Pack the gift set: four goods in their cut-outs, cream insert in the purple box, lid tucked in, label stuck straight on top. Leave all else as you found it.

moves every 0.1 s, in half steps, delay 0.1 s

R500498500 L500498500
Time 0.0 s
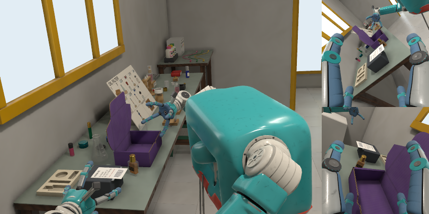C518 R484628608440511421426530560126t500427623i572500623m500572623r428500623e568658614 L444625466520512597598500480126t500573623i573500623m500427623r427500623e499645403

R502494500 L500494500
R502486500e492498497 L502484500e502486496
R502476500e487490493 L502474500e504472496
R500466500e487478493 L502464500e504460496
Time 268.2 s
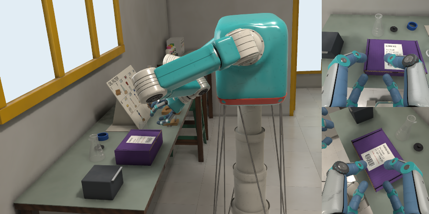C518 R484616631454572448480549585044t500472623i529500623m500529623r472500623e542592721 L488619590421559515472443577044t500529623i529500623m500472623r471500623e486570527

hold
hold
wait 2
B502500494
B505500482
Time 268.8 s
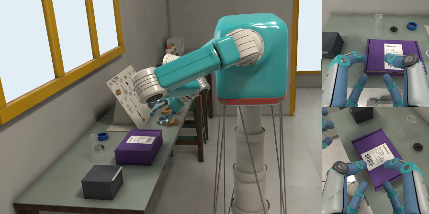C518 R483615631454572448480549585044t500472623i529500623m500529623r472500623e542591721 L488619590421559515472443577044t500529623i529500623m500472623r471500623e486569527

B509500467
R502498502 L500498502 B512498455
B516497446
R500498502500502500500 B519496440
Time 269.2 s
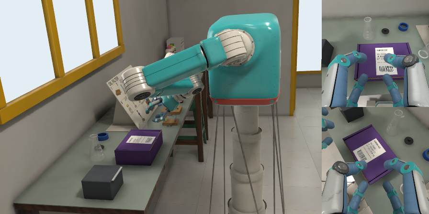C518 R483615639450572452487549586044t500472623i529500623m500529623r472500623e548591724 L484619598422559521479443579044t500529623i529500623m500472623r471500623e477569536

L500498502 B521494437
B521492437
R500498502 B522490443
B522488448
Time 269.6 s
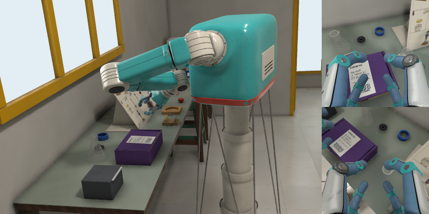C518 R484615662440572465508549587044t500472623i529500623m500529623r472500623e568592729 L476619622429559539497443582044t500529623i529500623m500472623r471500623e454570563

B522486449
B521484453
B520482461
B519480471
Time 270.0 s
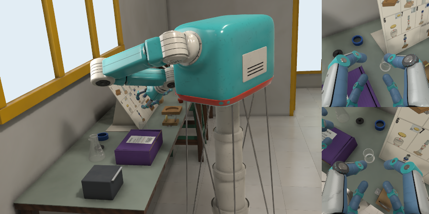C518 R490615685434572480528549583044t500472623i529500623m500529623r472500623e585592731 L472619648440559554517443580044t500529623i529500623m500472623r471500623e439570593

R500498498 B516478480
B512477491
B508476505
R502496496500498500500
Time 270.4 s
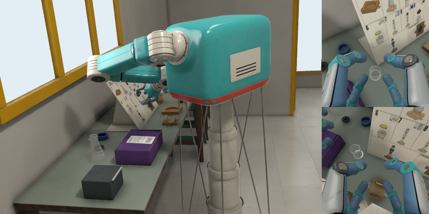C518 R493616695432572487537549579044t500472623i529500623m500529623r472500623e595592730 L471619660446559560525443578044t500529623i529500623m500472623r471500623e432570611

R501496494 L503496494
hold
R502498500
hold
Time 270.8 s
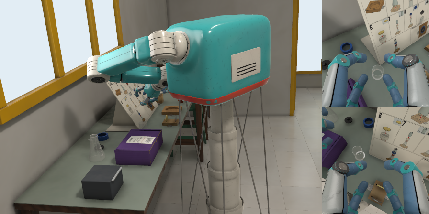C518 R491615693433572485534549580044t500472623i529500623m500529623r472500623e591591732 L471619658445559559523443579044t500529623i529500623m500472623r471500623e432570609

hold
hold
hold
L496502500501496494500 B500500500
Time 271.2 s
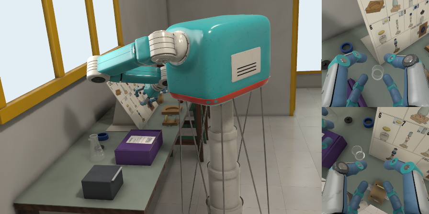C518 R491616693433572485534549580044t500472623i529500623m500529623r472500623e591591732 L471619658445559559523443579044t500529623i529500623m500472623r471500623e432570608

L488506503505492486500t500504500i504500500m500496500r496500500
L478512504510484473500t500513500i513500500m500487500r487500500
L465520507511476463500t500518500i518500500m500481500r482500500
L455528510514470455500i515500500m500485500r485500500
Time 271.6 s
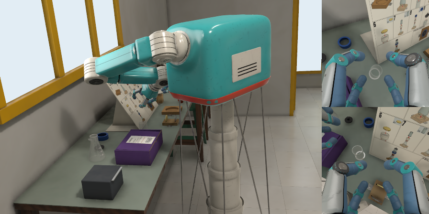C518 R491615693432572485534549580044t500472623i529500623m500529623r472500623e591591732 L467622658448564557507437577059t500537623i536500623m500465623r465500623e430570603

L449532509516462450500
L446532505517458448500
L446532505516454450500
L444534505514452453500
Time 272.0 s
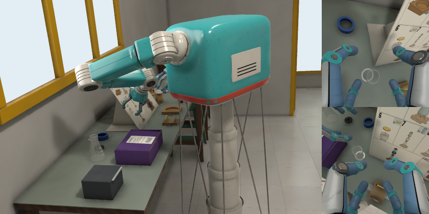C518 R491615693433572485534549580044t500472623i529500623m500529623r472500623e591591732 L456630660459576551461435565081t500547623i547500623m500453623r453500623e426572588

L442532505512450455500
L440530503510446457500
L440530503506444459500
L440530505504444459500
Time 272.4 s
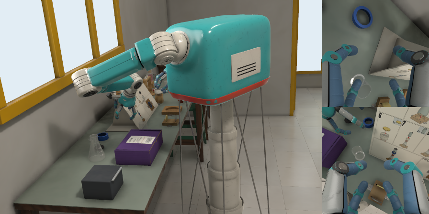C518 R491615693433572485534549580044t500472623i529500623m500529623r472500623e591591732 L443638661467584542421451536081t500547623i547500623m500453623r453500623e425575579

L440528505503444462500
L440528505499442464500
L440528505497440466500
L442528505491440469500
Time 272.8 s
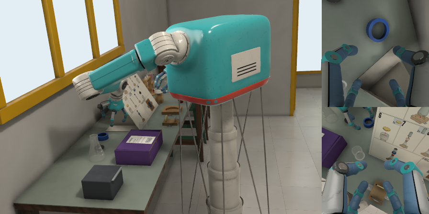C518 R491615693433572485534549580044t500472623i529500623m500529623r472500623e591591732 L430645662476592530403477496081t500547623i547500623m500453623r453500623e426578578

L446528505487442469500
L452526506486448473500
L458522504486456479500
L470514503491468487500
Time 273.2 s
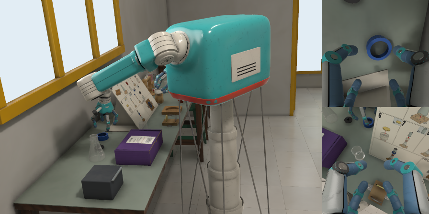C518 R491616693433572485534549580044t500472623i529500623m500529623r472500623e591591732 L419652663488598513410495457081t500547623i547500623m500453623r453500623e429581585

L482508500493480491500
L492502499496490496500
hold
hold
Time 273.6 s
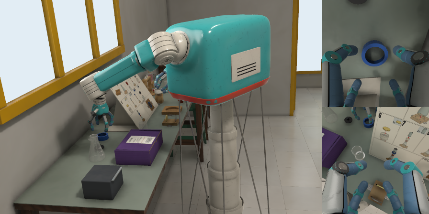C518 R491616693433572485534549580044t500472623i529500623m500529623r472500623e591591732 L416654663493599507416497445081t500547623i547500623m500453623r453500623e430582590

hold
L500504498t500498500i498500500m500502500r502500500
L500512498t500494499i492500499m500508499r508500499
L500524498t500499500i498500500m500501500r501500500
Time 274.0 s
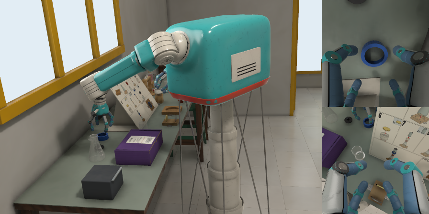C518 R491616693433572485534549580044t500472623i529500623m500529623r472500623e591591732 L416655663492599507416497446079t500546623i546500623m500454623r454500623e430582591

L500532496t500494500i493500500m500507500r507500500
L500538496t500500501i501500500m500499500r499500500
L500536496502502500500i501500500
L498526498t500502500r498500500
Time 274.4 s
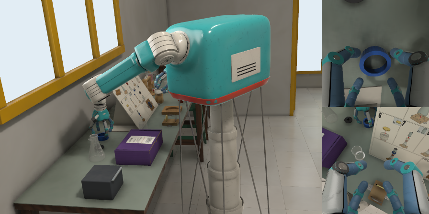C518 R491616693433572485534549580044t500472623i529500623m500529623r472500623e591591732 L415662663492599507416497446071t500542623i542500623m500458623r458500623e432585592

L500514498
L502506498
hold
hold
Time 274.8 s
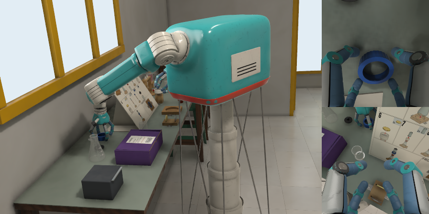C518 R491616693433572485534549580044t500472623i529500623m500529623r472500623e591591732 L415666663492599508416498446074t500544623i543500623m500456623r456500623e434587592

Lt500496500i496500500m500504500r504500500
Lt500488500i488500500m500512500r512500500
Lt500488500i488500500m500512500r512500500
Lt500497499i496500499m500504499r504500499
